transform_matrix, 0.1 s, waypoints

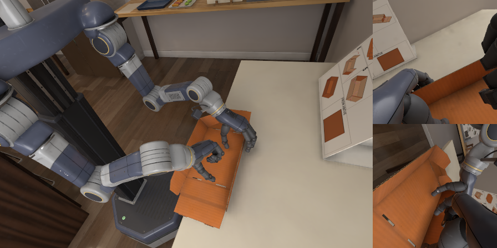R 531 -44 56, 50 1 -86, -2 100 0, 40, tips 15 9 125, 15 84 125, 6 44 74, -10 40 66, -21 40 59. L 574 72 22, 14 -28 -95, -99 2 -15, 57, tips 16 -10 125, 21 -82 125, 4 -83 125, -12 -84 122, -28 -86 109. Base. Camera 661 -337 600, -38 59 -72, 91 36 -19
right matrix: -0.864 -0.016 0.503 0.531 -0.015 1.000 0.005 -0.044 -0.503 -0.003 -0.865 0.056; gripper: 0.040; thumb: 0.015 0.009 0.125; index: 0.015 0.084 0.125; middle: 0.006 0.044 0.074; ring: -0.010 0.040 0.066; little: -0.021 0.040 0.059
left matrix: -0.058 -0.989 0.137 0.574 -0.961 0.018 -0.277 0.072 0.272 -0.148 -0.951 0.022; gripper: 0.057; thumb: 0.016 -0.010 0.125; index: 0.021 -0.082 0.125; middle: 0.004 -0.083 0.125; ring: -0.012 -0.084 0.122; little: -0.028 -0.086 0.109
base: 0.000 0.000 0.000

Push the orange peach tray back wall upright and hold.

right matrix: -0.869 -0.033 0.493 0.551 -0.029 0.999 0.016 -0.077 -0.493 -0.001 -0.870 0.083; gripper: 0.021; thumb: 0.016 0.025 0.124; index: 0.016 0.069 0.124; middle: 0.006 0.044 0.071; ring: -0.010 0.040 0.064; little: -0.021 0.040 0.057
left matrix: -0.054 -0.989 0.139 0.574 -0.960 0.013 -0.280 0.071 0.276 -0.148 -0.950 0.012; gripper: 0.056; thumb: 0.015 -0.010 0.124; middle: 0.004 -0.082 0.125; little: -0.027 -0.084 0.110
